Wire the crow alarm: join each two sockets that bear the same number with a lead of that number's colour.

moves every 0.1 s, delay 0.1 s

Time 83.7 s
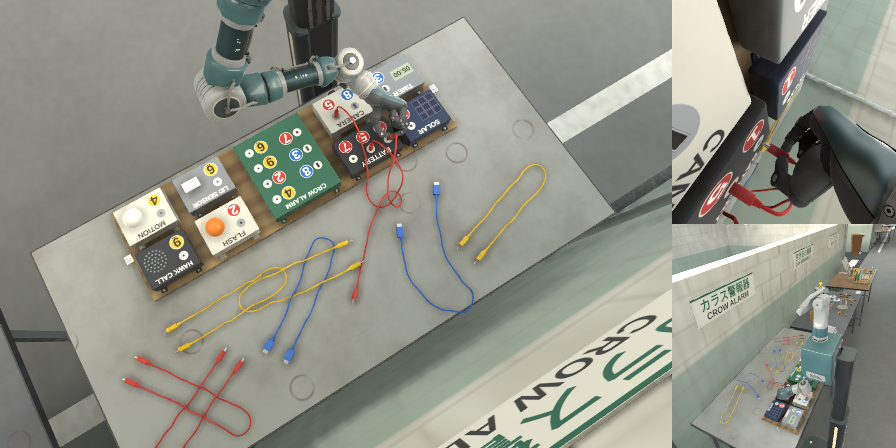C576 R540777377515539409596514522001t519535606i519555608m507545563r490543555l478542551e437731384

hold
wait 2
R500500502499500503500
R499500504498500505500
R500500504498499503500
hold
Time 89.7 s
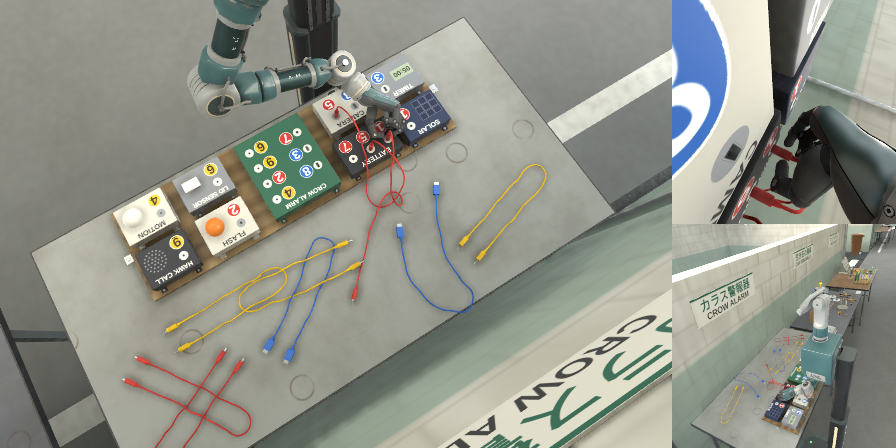C576 R537781379518543412597508523009t517531606i518565608m507544568r490541560l478539554e434730385

R498494512r500498503
R496487521500499500500t500498500i500501500m500500504r500499503e496500504
R495476515501493500500r500500502e489490491
R493467501501487500500r500500502l500500501e479475475
R489467490502480501500r500500502
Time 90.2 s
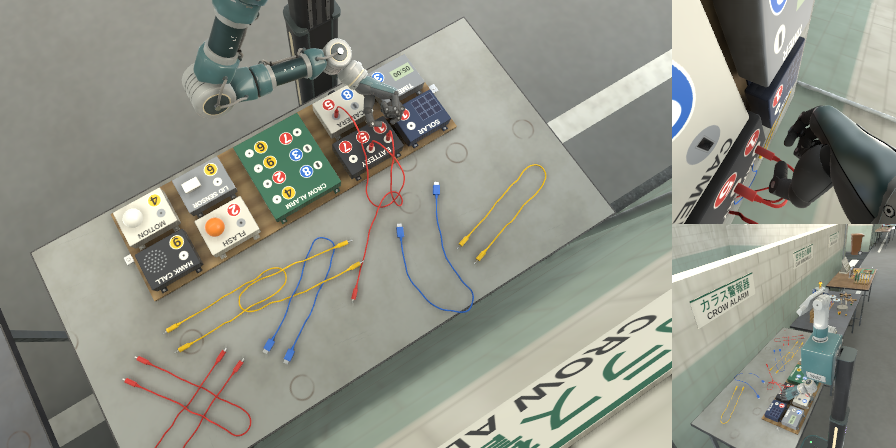C576 R536773385524544413595507530011t517529606i518566608m507544574r490539564l479539559e431729385

R487473487503476501500
R491484491502484501500r500501501
R497494497501494500500
R501499502500499500500
hold
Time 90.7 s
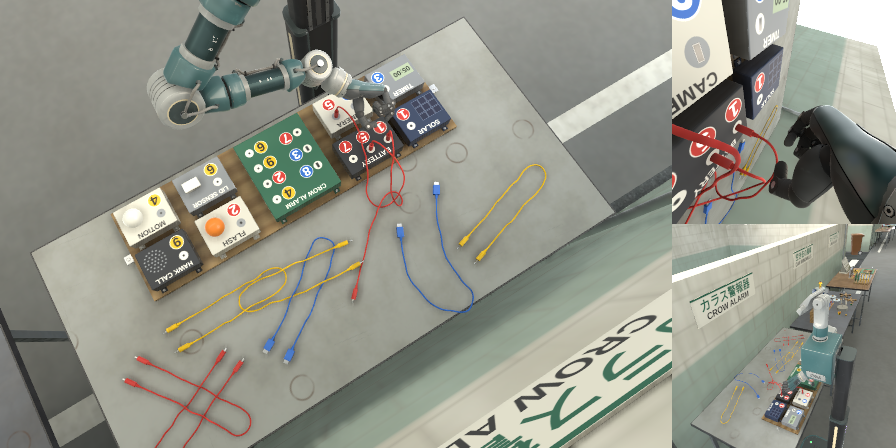C576 R532764381545547424584507554011t517528606i518566608m507544574r490540566l479539560e420712371

hold
B500499501
B500496507
B500490519
B500482533
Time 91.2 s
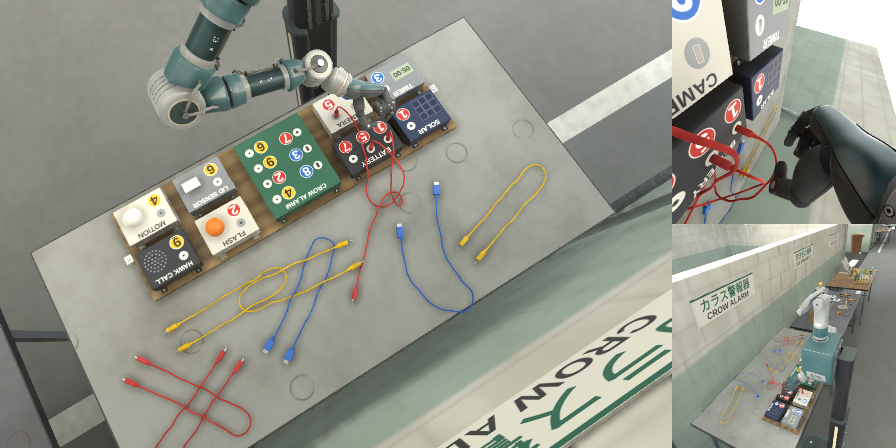C576 R532764381546547424583507555011t517528606i518566608m507544574r490540566l479539560e420712370

B501475547
B501469557
B502464566
B502461571
B503460575
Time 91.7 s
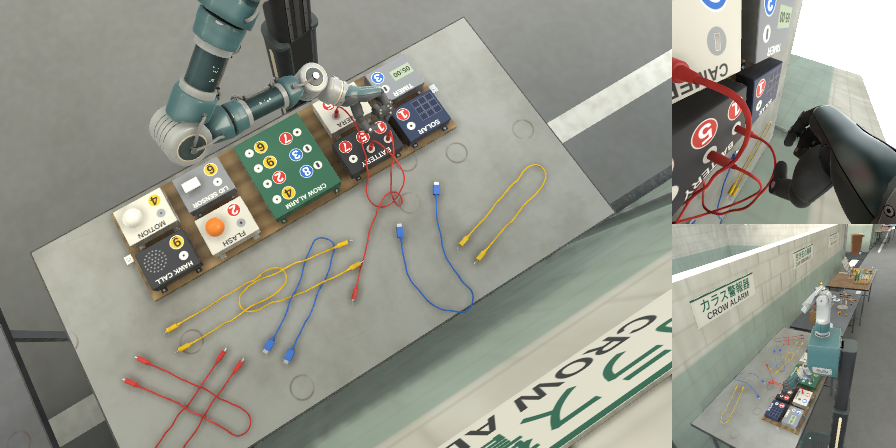C576 R532764380560547435571507570011t517528606i518566608m507544574r490540566l479539560e424712350

R502500501 B503460576
B503461574
B502463569
B502467561
B501472552
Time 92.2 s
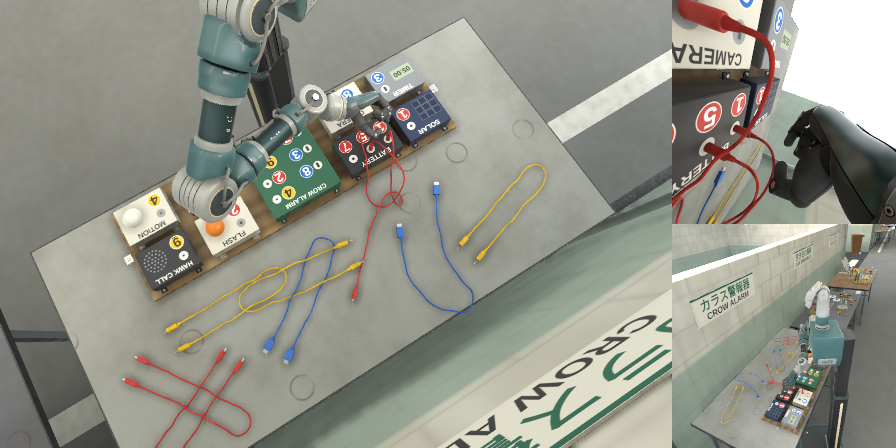C576 R534764379575547453549507587011t517528606i518566608m507544574r490540566l479539560e439712320

B501479541
B500485528
B500493514
hold
hold
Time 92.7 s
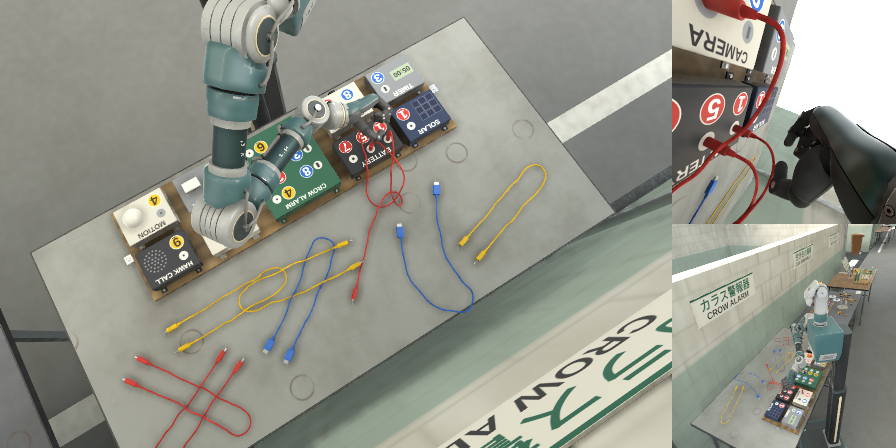C576 R535764379580547462539507592011t517528606i518566608m507544574r490540566l479539560e449712308

hold
hold
R499499498500498500500
R498492488501488502500
R496485476502478504500
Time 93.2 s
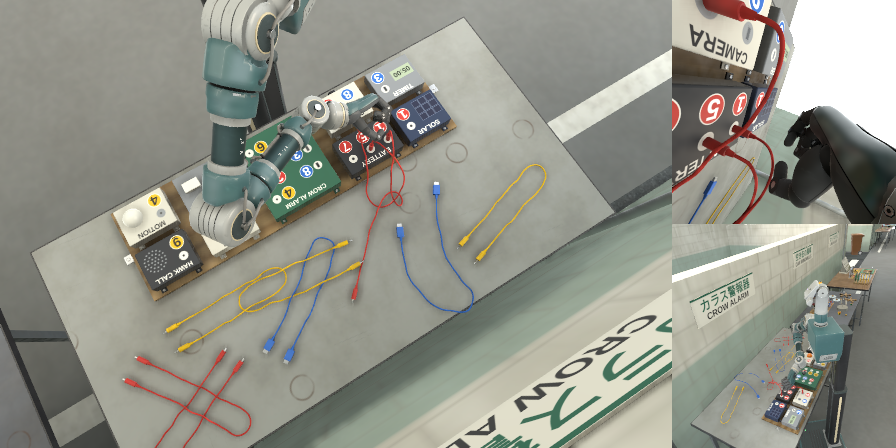C576 R535764379581547465536507593011t517528606i518566608m507544574r490540566l479539560e448712308

R494483467502473506500
R494486464501473507500
R494488463501473508500
R494490462500473509500
R494492459499473510500e497473494
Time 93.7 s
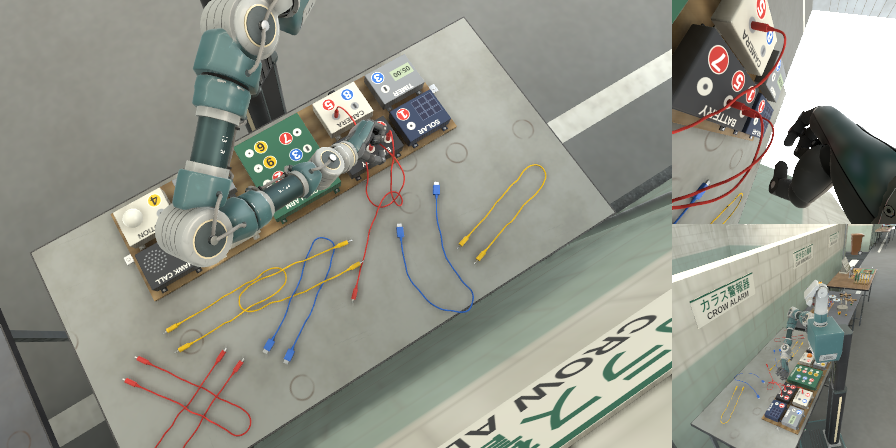C576 R532757362582557506488506599011t517528606i518566608m507544574r490540566l479539560e444682293

R493495457498473511500
R492498456496474513500
R493499455494475513500
R493501454492476514500
R492504454490477515500
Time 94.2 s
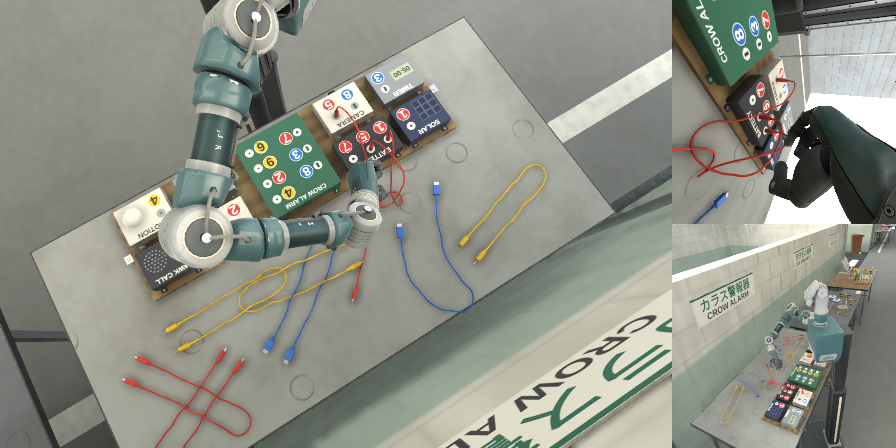C576 R527756339557573536443505582011t517528606i518566608m507544574r490540566l479539560e447675291

R492507454487478515500
R493509454485480514500
R493512455483481514500
R492514455481482515500
R492518456479484514500e531503501
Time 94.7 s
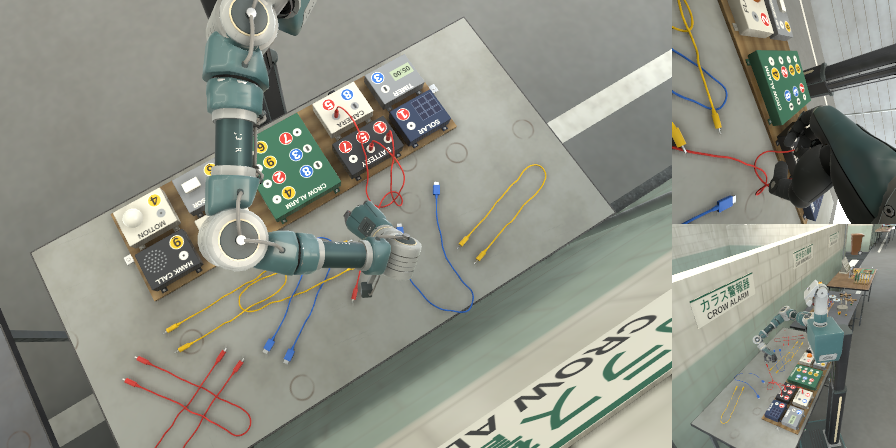C576 R522761314523593530416503554011t517528606i518566608m507544574r490540566l479539560e461677290

R493520458477486513500
R494524461476488512500
R494528464475489511500
R495531468473490511500
R496534473473492510500
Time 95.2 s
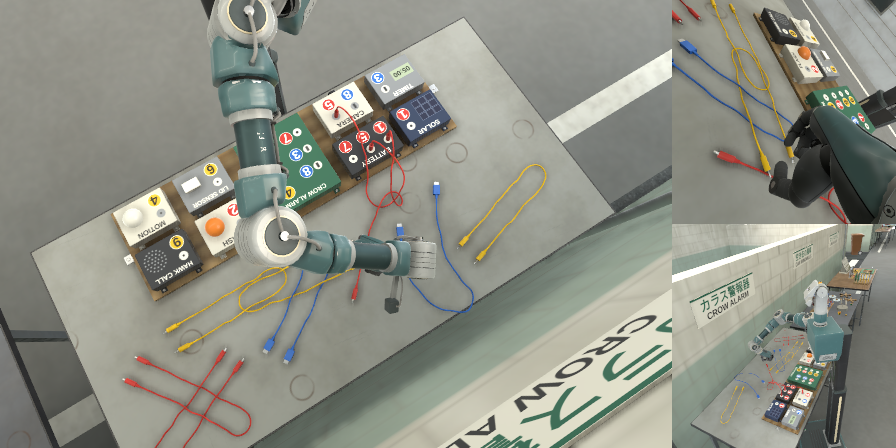C576 R517774291498600492405501532011t517528606i518566608m507544574r490540566l479539560e475681292

R498536481474494508500
R498535488476495507500
R500530495482496505500
R500522499489498502500
R500512501
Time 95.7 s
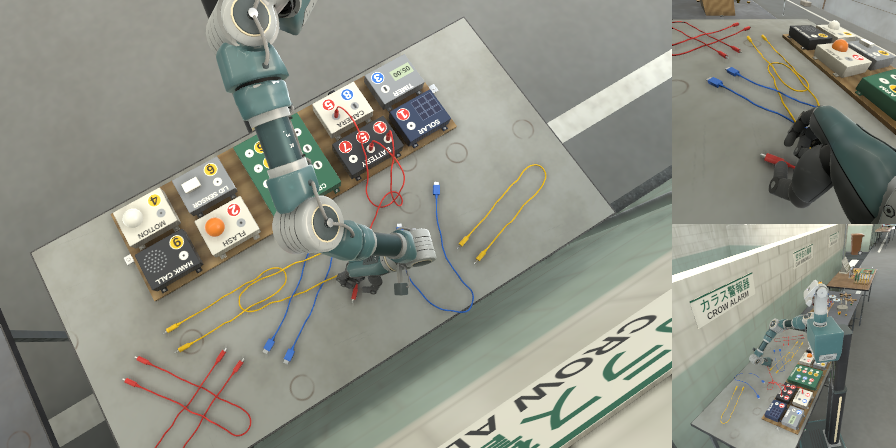C576 R516791281488588454403499524011t517528606i518566608m507544574r490540566l479539560e490693299

hold
hold
hold
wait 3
R499498502
hold
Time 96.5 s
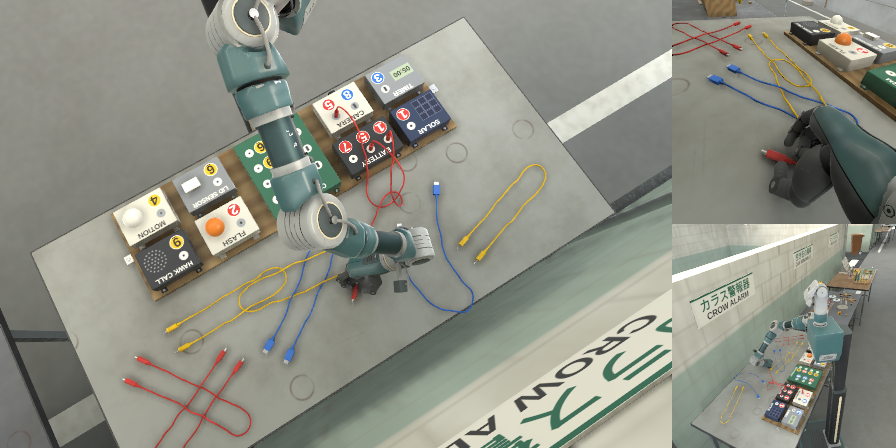C576 R516793281489587452403500523011t517528606i518566608m507544574r490540566l479539560e491695301

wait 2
R499500500
R498502499
R497504499499500500500
R497504499
R497503499
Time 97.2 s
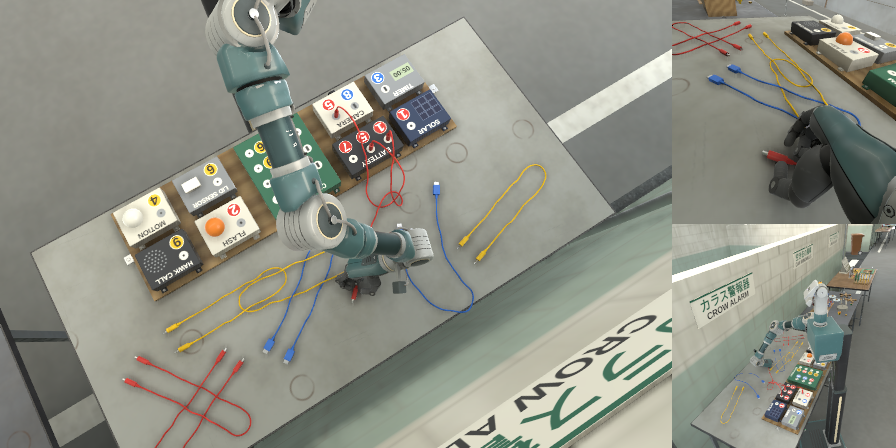C576 R516794280488587451403500523011t517528606i518566608m507544574r490540566l479539560e491695301

R498503500
R499504501
R500504502
R500504502
R500504501
